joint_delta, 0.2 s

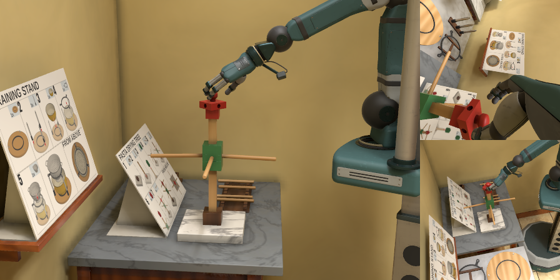R joints -35 -10 127 8 -57, 470 259 449, 67 -15 -72, 23 97 1, 63, tips 15 8 124, 21 86 126, 4 86 126. Torso joints 695. Base. Camera -419 1698 754, 52 -81 -26, -84 -54 0

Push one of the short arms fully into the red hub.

R497487499540483485t500510500i500490500m500489500 B500500500
